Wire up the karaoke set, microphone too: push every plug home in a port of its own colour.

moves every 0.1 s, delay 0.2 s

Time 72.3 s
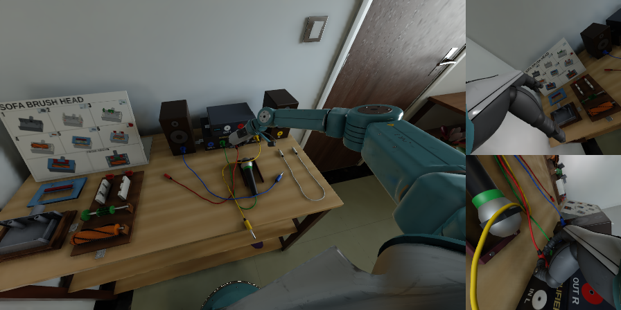C547 R503626381488590542404500473002t518534606i518557608m506545563e579557323 L380530270501600500539500408096t515512623i521394624m504394625e370534201 E477547

R499500503
R499500504
R499499504
hold
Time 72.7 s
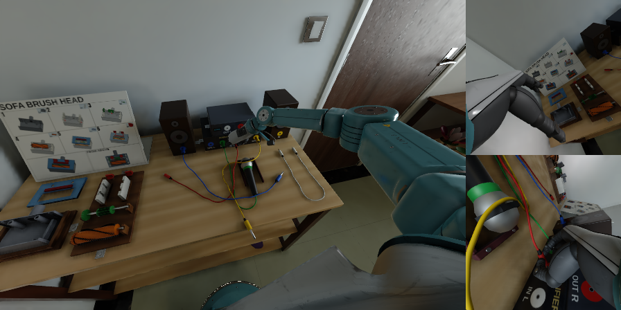C547 R502626383488590542404500473002t518534606i518557608m506545563e577557324 L380530270501600500539500408096t515512623i521394624m504394625e370534201 E477547

Ri501495497
Rt500505498i501494497
Rt500506497i501493496
R500500502t500509496i502491495
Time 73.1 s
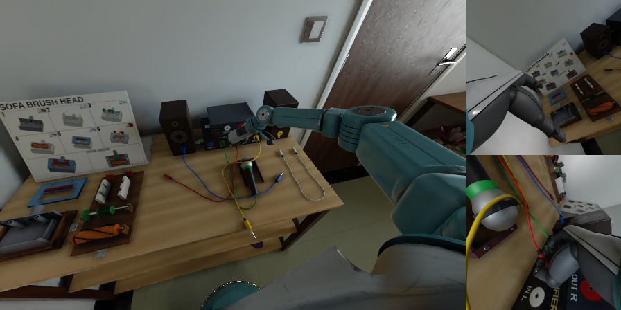C547 R502626383488590542404500473002t518534606i518557608m506545563e576558324 L380530270501600500539500408096t515512623i521394624m504394625e370534201 E477547

R500500504t501514493i503487492
R499500506t501517491i503484489
R499500507
R499499508i504483489
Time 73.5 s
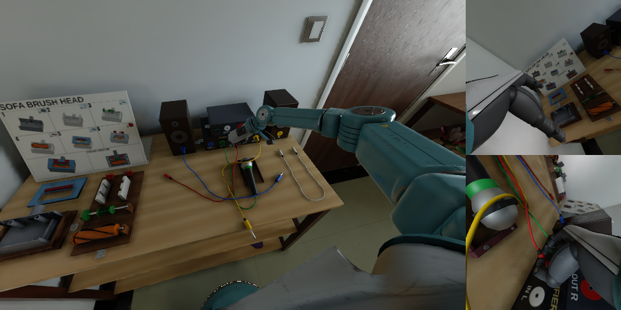C547 R502626384488590542404500473001t518534606i518557608m506545563e576558324 L380530270501600500539500408096t515512623i521394624m504394625e370534202 E477547

hold
hold
hold
hold
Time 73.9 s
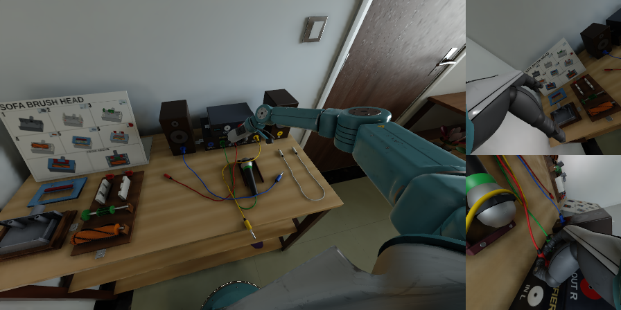C547 R501626385488590542404500473001t519535606i518557608m506545563e574558324 L380530270501600500539500408096t515512623i521394624m504394625e370534202 E477547

R500500501500500500500
hold
hold
R500500501
R500500500
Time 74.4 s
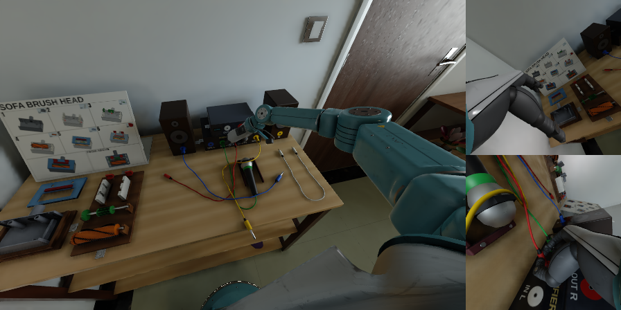C547 R501626385488590542404500473001t519535607i518556608m506545563e574558324 L380530270501600500539500408096t515512623i521394624m504394625e370534201 E477547

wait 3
Rt500512494i503488493
Rt500504498i501496498
Rt500499500i500501500
Rt500498500
Rt500498500i500502500
Rt500497501i500502500
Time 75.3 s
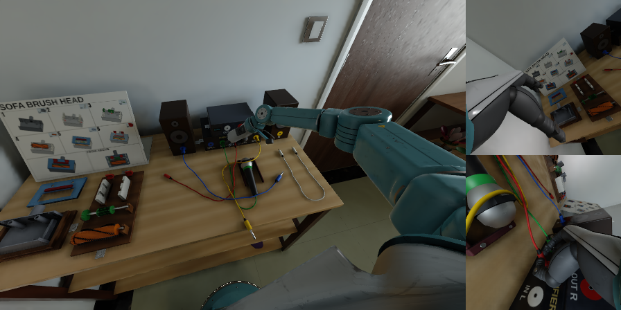C547 R501626384488590542404500473002t519534607i518557608m506545563e575558324 L380530270501600500539500408096t515512623i521394624m504394625e370534201 E477547

Rt500497501i500503500
Rt500498500
Rt499501499i499503499m500499504
Rm500499507
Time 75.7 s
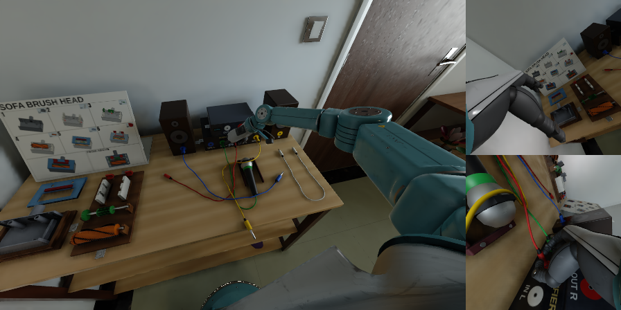C547 R501626384488590542404500473007t519530607i518560608m506545563e574558324 L380530270501600500539500408096t515512623i521394624m504394625e370534201 E477547

R500500499i500501500m500498507
R502500495m500500506
R504500491m500500502
R504501488501501500500m500500502
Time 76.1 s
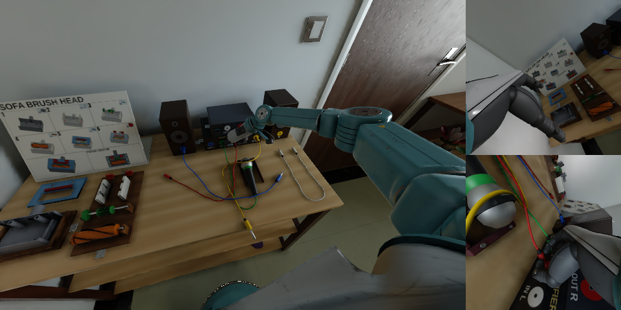C547 R501626384488590542404500473006t518532606i518562608m506543570e575558324 L380530270501600500539500408096t515512623i521394624m504394625e370534201 E477547

R503502487m500500502
R501501492500500501500
R500500497m500501502
hold
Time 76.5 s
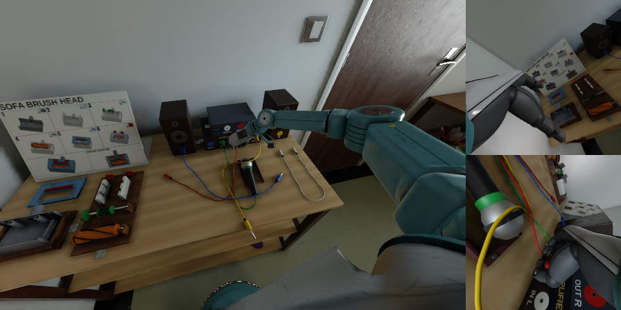C547 R503626379488590543403500474006t518532606i518562608m506543573e579557323 L380530270501600500539500408096t515512623i521394624m504394625e370534201 E477547

Rt499503500i500496500
Rt499505500i500495500
Rt500504500i501495500
Rt500503500i500495500
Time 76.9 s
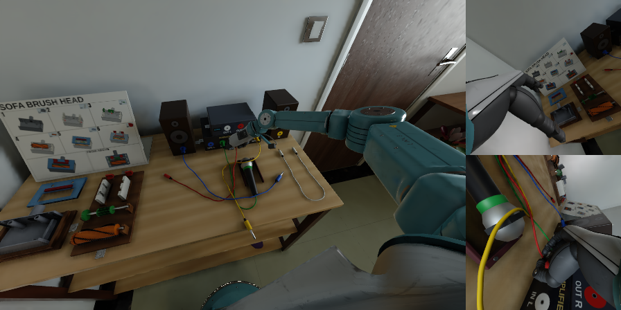C547 R503626379488590542404499474004t518533606i518561608m506544574e580557323 L380530270501600500539500408096t515512623i521394624m504394625e370534201 E477547

Ri500495500
Ri500495499
Rt500499500i500500499
Rt501504497i501494496m500500498
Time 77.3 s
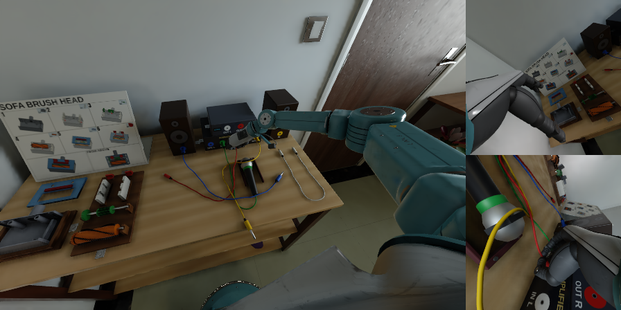C547 R503626379488590542404499474000t517537606i519555609m506544574e580557323 L380530270501600500539500408096t515512623i521394624m504394625e370534201 E477547

Rt501509494i502489493m500500497
Rt502513493i503486492m500500497
R500500500m500500497
R500500502t501509496i500492496m500500497
